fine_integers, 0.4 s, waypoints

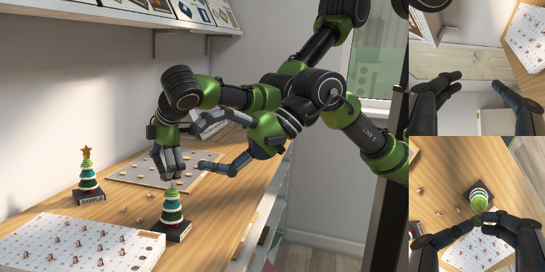R 596 141 949, 0 0 -100, -56 83 0, 10, tips 0 -13 129, 12 14 131, -12 13 130. L 507 338 1092, 96 26 -13, -13 -3 -99, 53, tips 0 35 145, 12 -35 146, -12 -35 146. Base. Camera 512 907 1265, -1 -96 -26, -100 0 4
59614,14140,94870,-9191,30009,10,984,0,-1299,12869,1152,1448,13069,-1152,1341,13049,50655,33838,109212,-14293,10938,-9594,5304,0,3543,14531,1151,-3471,14640,-1152,-3471,14640,0,0,0

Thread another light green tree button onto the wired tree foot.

59520,14859,94501,-9132,30029,-17,0,0,-699,12569,1151,1048,12968,-1151,981,12873,50665,33789,109221,-14278,10949,-9589,5326,0,3575,14530,1152,-3434,14619,-1151,-3434,14619,13,-6,0
